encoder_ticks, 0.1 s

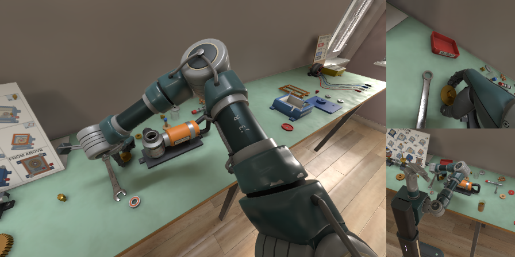R joints 112 13 -122 101 -111 71 -67, 559 26 875, -1 0 -100, 94 -33 -1, 54, tips 15 11 125, 24 80 125, 6 80 125, -10 42 56, -22 42 51. Torso joints 609. Base. Head -30 42. Camera 126 -43 1337, 64 -37 -67, -50 -87 0
3320,2194,656,3203,786,2854,1290,54,15,11,125,24,80,125,6,80,125,-10,42,56,-22,42,51,609,0,0,2048,1707,2526

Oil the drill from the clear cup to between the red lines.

3320,2195,656,3202,786,2853,1289,62,15,8,125,24,85,125,6,85,125,-10,41,62,-22,40,55,609,0,0,2048,1708,2526
